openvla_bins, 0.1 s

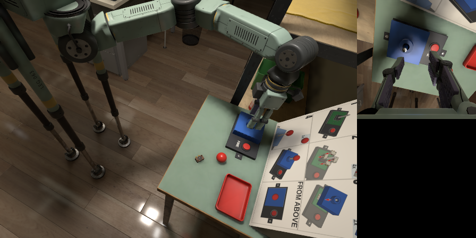R 256 -6 648, -8 59 80, -16 79 -60, 50. Base. Camera 617, 8 -59 -80

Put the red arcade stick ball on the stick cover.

115 140 122 130 110 104 106 128 128 128
